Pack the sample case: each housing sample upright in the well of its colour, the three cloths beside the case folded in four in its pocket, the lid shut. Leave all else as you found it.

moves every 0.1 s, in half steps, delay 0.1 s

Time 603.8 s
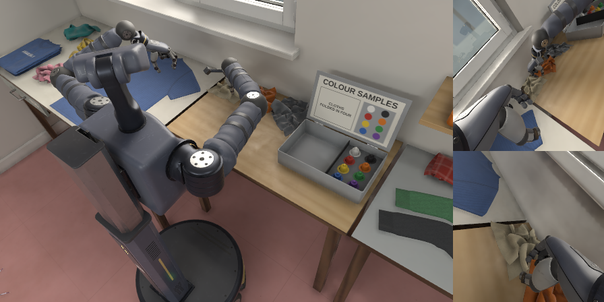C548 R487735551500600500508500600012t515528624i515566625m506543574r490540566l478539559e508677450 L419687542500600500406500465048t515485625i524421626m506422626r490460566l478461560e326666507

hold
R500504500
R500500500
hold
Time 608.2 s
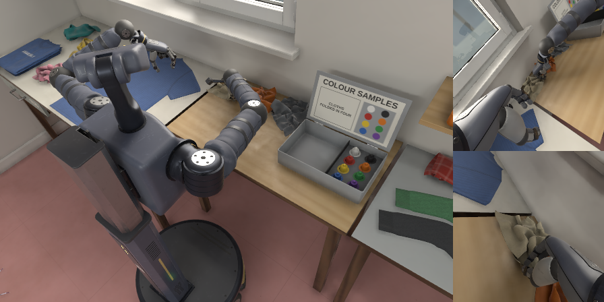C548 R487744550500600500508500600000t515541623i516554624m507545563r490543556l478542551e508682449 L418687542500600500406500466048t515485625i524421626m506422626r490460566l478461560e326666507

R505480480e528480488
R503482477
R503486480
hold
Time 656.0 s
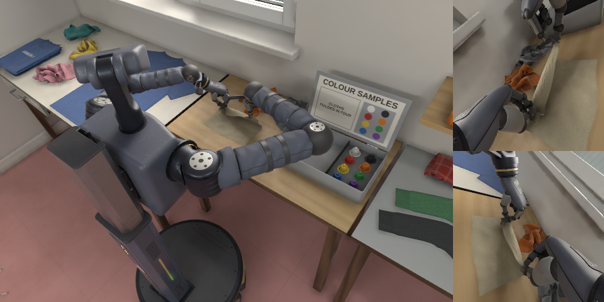C548 R505723494500600500496500600000t515541623i516555624m507545563r490543556l478542551e550668402 L473736528500600500402500482000t517451620i524444624m505445624r490457556l478459551e369695523

R476532473 L489508489500496500500
R477534475500498500500 L491508489
R480538475 L493512490500498500500
R483536480 L493510493500496500500m500511495
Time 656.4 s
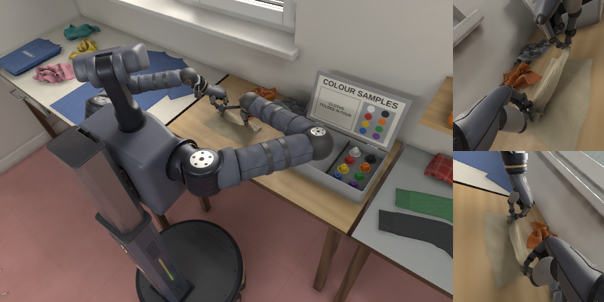C548 R500730488500600500495500600000t515541623i516555624m507545563r490543556l478542551e550672400 L471738525500600500402500479000t517451620i524444624m505445624r490457556l478459551e367695522

R484536482 L493510493
R487534485 L494508494500498500500
R491526489 L496508496500498500500
R494518492500498500500 Lt501485492i497510496
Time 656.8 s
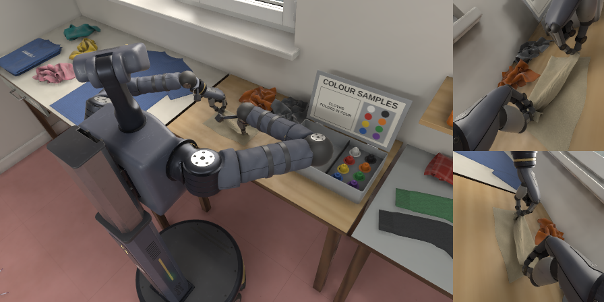C548 R497738484500600500494500600000t515541623i516555624m507545563r490543556l478542551e550677399 L470740524500600500403500477000t517451620i524444624m505446624r490457556l478459551e366696522

R496510496 L499502499
R499504499
Li498511496
L500500500
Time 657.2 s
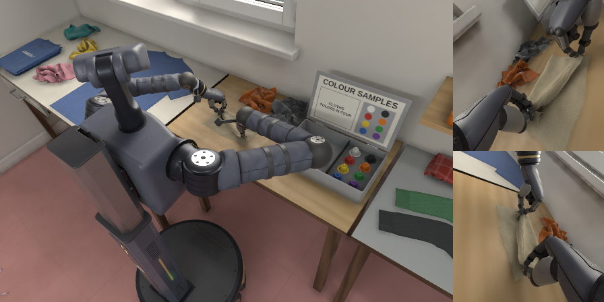C548 R496740483500600500494500600000t515541623i516555624m507545563r490543556l478542551e550678398 L469741523500600500403500477000t517451620i523444625m505446624r490457556l478459551e365696521

hold
R500500500
R500502497 L500502500500498500500
R500508497 L500506500500496500500
R500512497 L500510497501494499500
R499514496501500499500 L499512499500492497500
R499514496 L499514499500492497500
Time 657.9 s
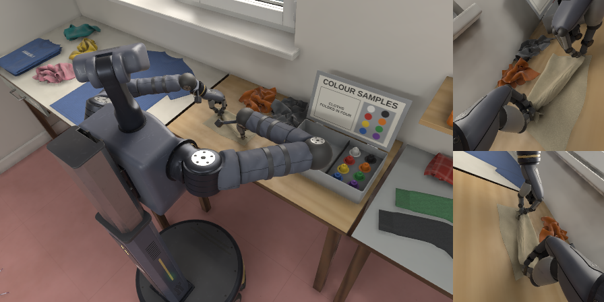C548 R496742483500600500494500600000t515541623i516555624m507545563r490543556l478542551e550679398 L469742523500600500403500474000t517451620i523445625m505446624r490457556l478459551e365697521

R500514494503500500500 L499514499501492499500
R501514496 L499514499501492499500
R501512496 L499512499501494499500
R500508497 L500508500501496499500
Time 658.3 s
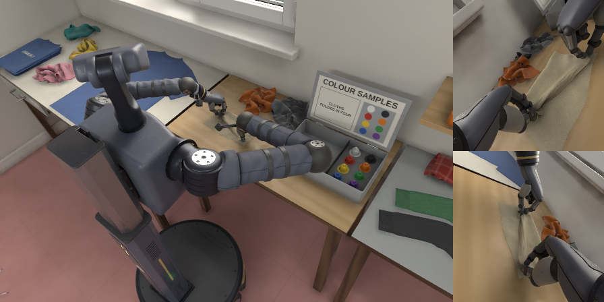C548 R496745482500600501494499600000t515541623i516555624m507545563r490543556l478542551e550682396 L469746523502600501405502468000t517451620i523445625m505446624r490457556l478459551e364699520

R499506499
L500504500
hold
hold
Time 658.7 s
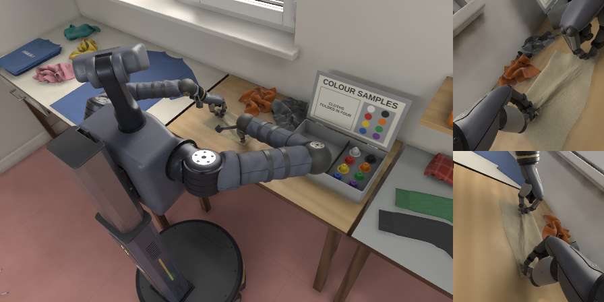C548 R496746481500600501494499600000t515541623i516555624m507545563r490543556l478542551e549682396 L469746523503600502406503467000t517451620i523444625m505446624r490457556l478459551e364700520

L497504500
L494504500t500492496i499507496m500507496r500501502l500500501
L493504499t499505501i500501499m501500499r500503504l501502505
L493504499t498515504i501496501m501494501r500502508
L493504499t497519505i500494501m501492501r500501505l501502506
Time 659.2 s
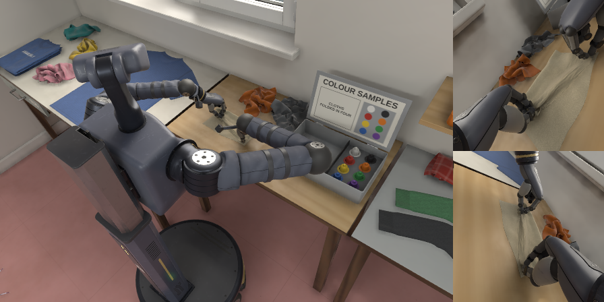C548 R496746481500600501494499600000t515541623i516555624m507545563r490543556l478542551e549682396 L469746523503600502406503467000t518451620i523444624m505446624r490458558l478459553e364699519

L493502499t497519504i500494501m501492501
L493500499i500492501m500493501r500500502l500500503
L493500499t500504500i500493500r500500502
L496502499t500502500i500492500m500496500r500500502
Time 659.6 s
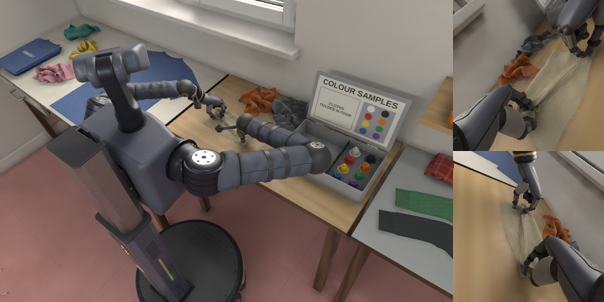C548 R496746482500600501494499600000t515541623i516555624m507545563r490543556l478542551e549682396 L467746522503600501406503467019t515471625i524437626m506437625r490459563l479461559e362699519

L496502499t500502500i500493500r500500502
L494500497t500504500i500493500m500496500
L494500497t500505500i500494500m500495500
L494500497t500506500i499494499m500494500
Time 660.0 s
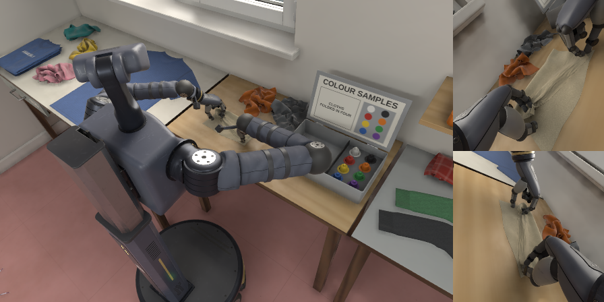C548 R496746482500600501494499600000t515541623i516555624m507545563r490543556l478542551e549682396 L466746522503600501406503467028t515473624i524429625m506432625r490459566l479461560e361699519

L496500499t500506500i499494500m500495500
L494500500t500507500i499494500
L493500499t500509500i500494500m500497500
L493500499t501508500
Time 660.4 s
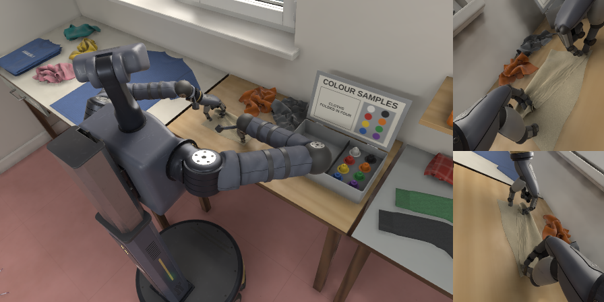C548 R496746482500600501494499600000t515541623i516555624m507545563r490543556l478542551e549682396 L465746521503600501406503467040t515479624i523422625m506425625r490459566l479461560e360699519

L494500497t501509500i500495500m500495500
L496500499t500508500
L496500499t500509500i500495500m500494500
L494500497m500497500
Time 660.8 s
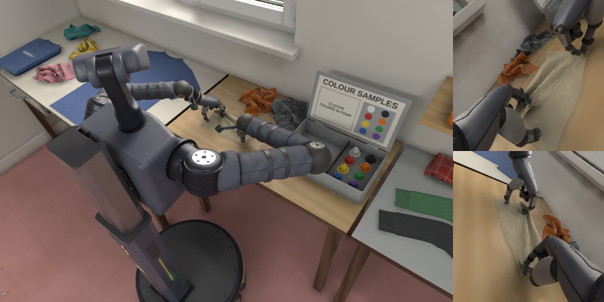C548 R496746482500600501494499600000t515541623i516555624m507545563r490543556l478542551e549682396 L464746521503600501406503467054t516488624i523417625m506420626r490459566l479461560e359699518

L494500497t500507500i500495500m500496500
L493500499m500498500
L493500499t499506499i500495500m500496500
L493500499
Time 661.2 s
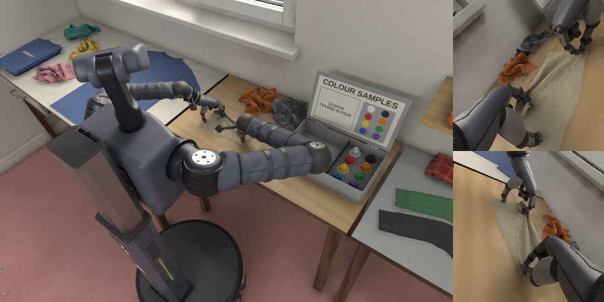C548 R496746482500600501494499600000t515541623i516555624m507545563r490543556l478542551e549682396 L463746521503600501406503467066t515495624i524413625m506416626r490459566l479461560e358698518

L496500499t500499500
Lt500494501i500503501m500503500
Lt501486501i499508500m500507499r500500498l500500498
Lt500497500i500503500m500500499r500501500l501500500
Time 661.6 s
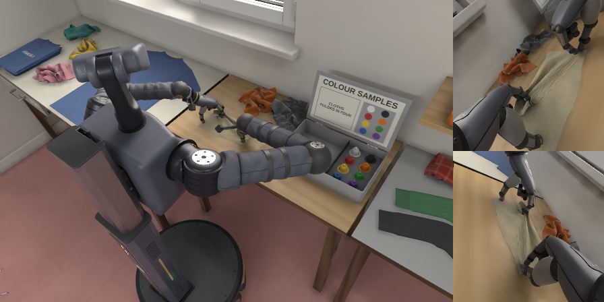C548 R496746482500600501494499600000t515541623i516555624m507545563r490543556l478542551e549682396 L462746520503600501406503467070t515496624i524410625m506413626r490459566l479461560e357698518

Lt500493500i500504500m500503500r500500499
Lt500488499i500507500m500507499r500500497l500500498
Lt500489500i499506500m500507500l500500497
Lt500494500m500505500
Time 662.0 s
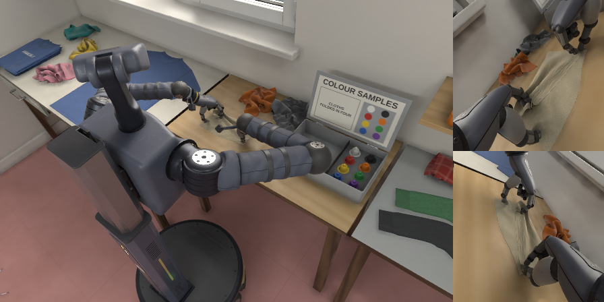C548 R496746482500600501494499600000t515541623i516555624m507545563r490543556l478542551e549682396 L462746520503600501406503467054t515486624i524417625m506418625r490460565l479461559e357698518

Lt500498500i500504500m500504500r500500497l501499498
Ll501499498
Lt500501500m500503500r500499498l500499498
Lt500501500i500502500m500503500r500499500l499500500
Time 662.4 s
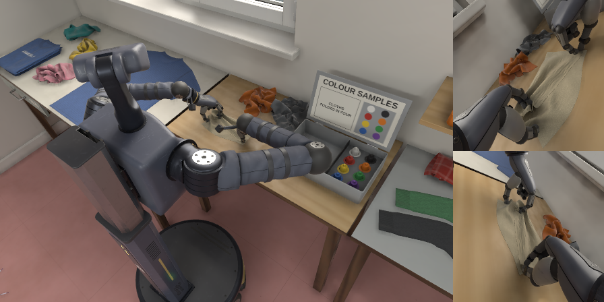C548 R496746482500600501494499600000t515541623i516555624m507545563r490543556l478542551e549682396 L462746520503600501406503467041t515479624i524422625m506424625r490460561l479460555e357698518

Lr500500501l500500501
L497498500r500500502l500501502
L497494500r500500502
L500486500i500501500r500500502l500500502
L500476500
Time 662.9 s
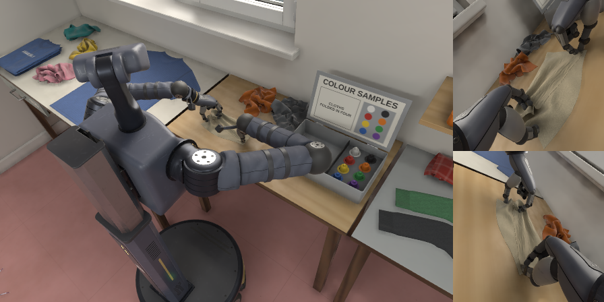C548 R496746482500600501494499600000t515541623i516555624m507545563r490543556l478542551e549682396 L461745520503600501406503467040t515480624i524424625m506427625r490459562l478461556e357698518

L500466500t500501500i499500500m500500501r500500502l501500501
L499462501t500504500i500496500m500496500l501500501
L494464503t500506500i500495500m500494500r500500502l500500501
L489464506t500506500i500495500m500493500l500500502
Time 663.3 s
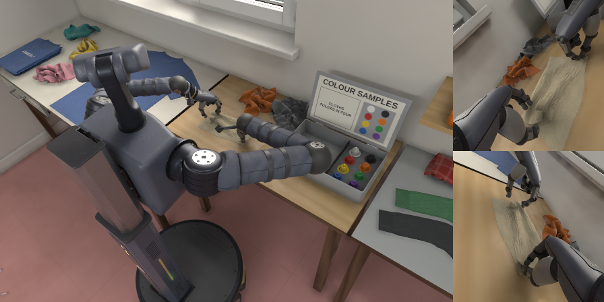C548 R496746481500600501494499600000t515541623i516555624m507545563r490543556l478542551e549682396 L461739520503600501406503467043t515482624i524423625m506425625r490459564l479460558e357695519

L483466509t500501500i500501500m500498500
L480470511i500502500
L480476511t500497500i500501500
L486482509t500490499i500503499m500504499r500500499l500500499
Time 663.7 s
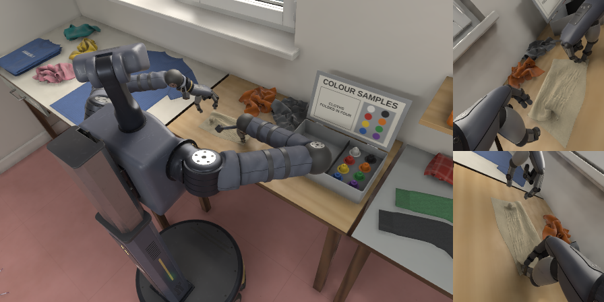C548 R496746481500600501494499600000t515541623i516555624m507545563r490543556l478542551e549682396 L457732523503600502406503467048t515485624i524422625m506421625r490459565l479461560e354692519

L492490503t500498500i500502500m500501500r500500501l500501500
L496498501t500493499i500505499m500504499r500500499l500500499
Lt500504501i500499501m500500501r500500501l500500501
Li500499500
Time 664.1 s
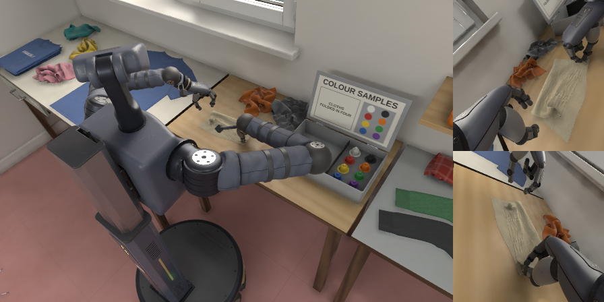C548 R496746481500600501494499600000t515541623i516555624m507545563r490543556l478542551e549682396 L456730523503600501406503467039t515479624i524426625m506424625r490459565l478461559e351690519

hold
Lt500503500i500498500
Lt500507501i499492502m499507497
Lt500516501i496483502m499526480
Lt500523499i494476499m499529464
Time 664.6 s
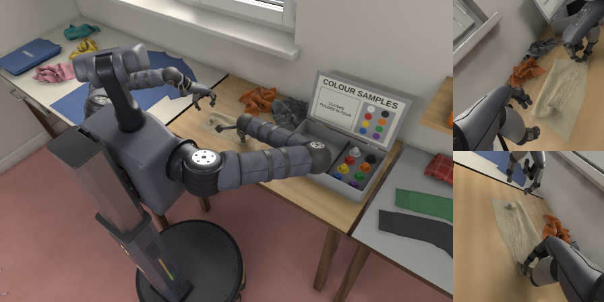C548 R496746481500600501494499600000t515541623i516555624m507545563r490543556l478542551e549682396 L456730523502600501406503467049t515487625i523418627m506428624r490459566l478461560e351690519

Lt500523498i494480497m500523460
Li498488497m500509470
Li497495498m501503484
Lm501501492
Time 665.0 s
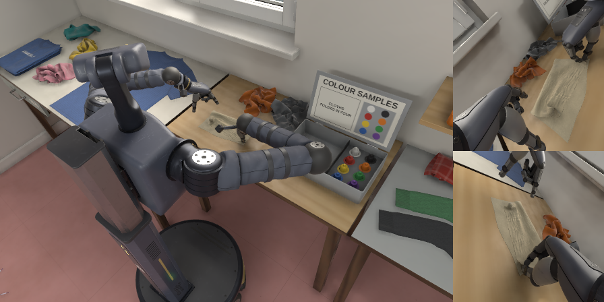C548 R496746481500600501494499600000t515541623i516555624m507545563r490543556l478542551e549682396 L456730523502600501406503467070t515511624i517396624m505456582r490459566l478461560e351690519

Lt500501500
hold
hold
hold
L501498499500502500500t500499501i500499500
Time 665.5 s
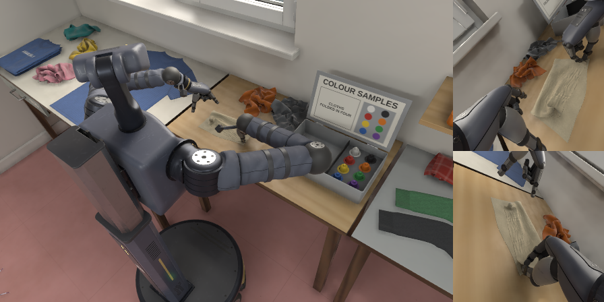C548 R496746482500600501494499600000t515541623i516555624m507545563r490543556l478542551e549682396 L456730523502600501406503467071t515512623i515396624m506457574r490459566l478461560e351690519

L501498496500504500500t500497501i500502501
L503500494500510500500t500494502i500507502r500500499l501500499
L503500491500516500500t500496501i500503501r500501500l501500500
L503502491500520500500t500494501i500504501
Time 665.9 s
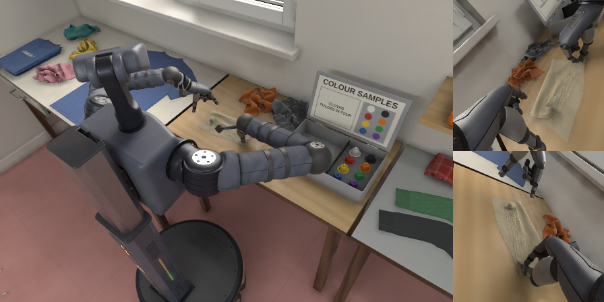C548 R496746481500600501494499600000t515541623i516555624m507545563r490543556l478542551e549682396 L456730522502600501404503472065t515509624i515401626m506457574r490459566l479461560e352690519

L501502490499522501500t500487503i500510502m500500497r500500498l500500498e499488504
L504502490499524501500t500496500i500501500m500499500r499500500l500501500e500488506
L504502490500524500500m500500501l500501500e503498503
L504504490499524499500r500500501l500500501
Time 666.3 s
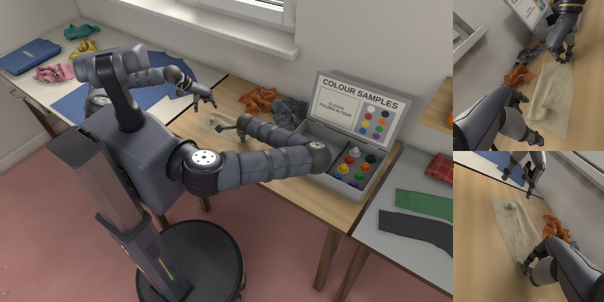C548 R496746481500600501494499600000t515541623i516555624m507545563r490543556l478542551e549682396 L457731520502600501401502488052t515500626i516409628m506456573r490460565l479461559e352688520

L504504490500522500500t499500499i499499498
L503504491500522500500t499497499i499503498
L503506489500524500500t500493500i500502499
L503506491500524500500m500500499
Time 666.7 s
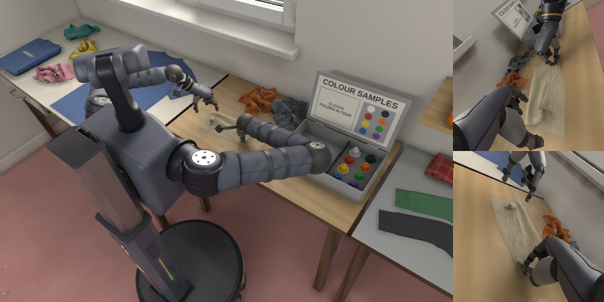C548 R496746481500600501494499600000t515541623i516555624m507545563r490543556l478542551e549683396 L458732518502600500400502505052t515499624i515409626m506457574r490460566l479461560e353689520

L503506491500524500500t501485500i501510501m500500497r500500498l500500498
L503506491500524500500t500496500i500507500m500499500r500500501l501500500
L503508491500522500500t500497500i500508499m500500501r500500501l500500501
L503508491500522500500t499498500i499505499l500500501
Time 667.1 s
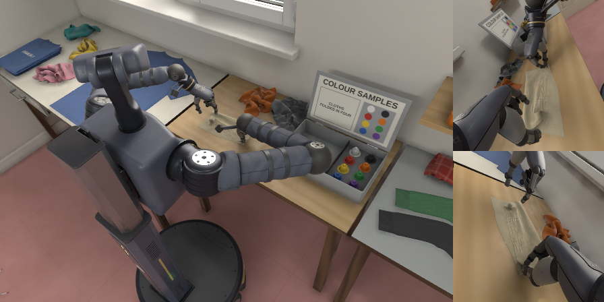C548 R496746482500600501494499600000t515541623i516555624m507545563r490543556l478542551e549683396 L458733516502600500403502523038t516489625i515416626m506456573r490460565l479461559e355690521

L501508493500524500500t500493500i500501500m499500500r500500499
L501508493500524500500t500499500i500502500m499500500r499500500
L503510494499524501500t500494500i500505500m500499500
L504510493499524501500t500497500i500505500m501500500
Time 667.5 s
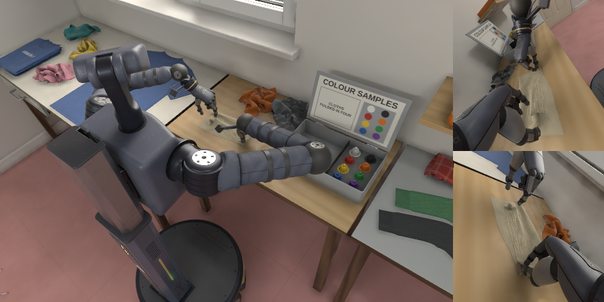C548 R496746482500600501494499600000t515541623i516555624m507545563r490543556l478542551e549683396 L459735515502600499408502539034t515486625i515419626m506456574r490460566l478461560e357691521

L503512494500522500500t500492500i500508500
L501514493500522500500t500498499i500504499r501500500
L500518494500522500500t500491498i501511498m500500498r501499498l501500498
L501518496500522500500t500498500i500504500m499500500r501500500l501500500
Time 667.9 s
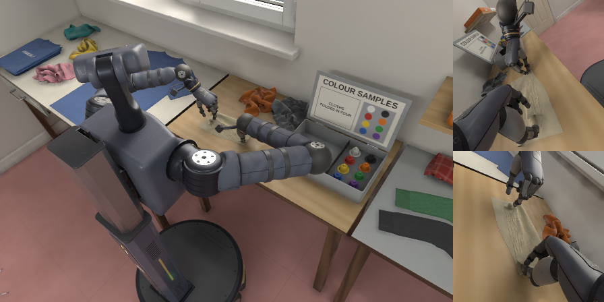C548 R496746481500600501494499600000t515541623i516555624m507545563r490543556l478542551e549683396 L459738514502600499416502554024t515480624i515427625m507456574r490460566l478461560e361693522

L501516496500518500500t500490501i500507501
L501512496500512500500t500499500i500501500m500500501r500500501l500500501
L500508497500508500500t500487497i501513497m500500498r499500498l500500498
Lt500496500i500504500m500500501r499500500l499500500
